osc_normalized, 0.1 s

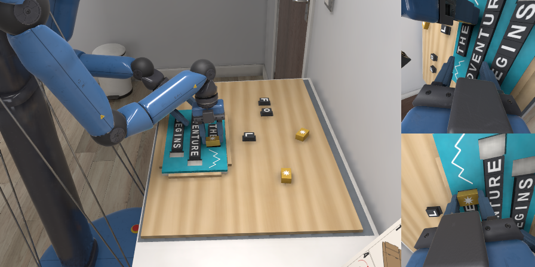R 431 33 833, 8 -13 -99, -100 1 -8, 43. L 367 133 856, 68 -20 -71, -73 -7 -68, 59. Base. Camera 443 -947 1590, -4 80 -60, 100 1 -6

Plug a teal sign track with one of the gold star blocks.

[0.005, 0.016, -0.004, 0.001, 0.054, 0.000, 0.27, 0.000, 0.000, 0.000, 0.000, 0.000, 0.000, -0.25, 0.000, 0.000, 0.000]
